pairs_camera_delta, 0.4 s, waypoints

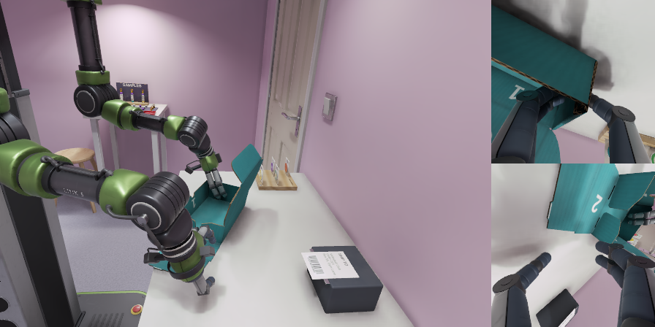R -82 213 585, 19 40 89, -14 -89 43, 67, tips 0 -42 146, 12 41 147, -12 41 147. L -82 102 908, 35 93 12, 1 -13 99, 11, tips 0 14 143, 12 -10 145, -12 -17 146. Base. Camera 1304, 7 -92 -39

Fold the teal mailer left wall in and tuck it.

R: position x=+4 y=-19 z=+11 rotation rx=+2.1 ry=-0.4 rz=+0.0 grip=+1 thumb thumb_x=+0 thumb_y=+0 thumb_z=+0 index index_x=+0 index_y=-1 index_z=+0 middle middle_x=+0 middle_y=+0 middle_z=+0 | L: position x=-12 y=-1 z=+2 rotation rx=+0.2 ry=-2.5 rz=-1.0 grip=-11 thumb thumb_x=+0 thumb_y=-16 thumb_z=-7 index index_x=+0 index_y=+14 index_z=-5 middle middle_x=+0 middle_y=+18 middle_z=-6 | base forward=+0 left=+0 turn_left=+0.0
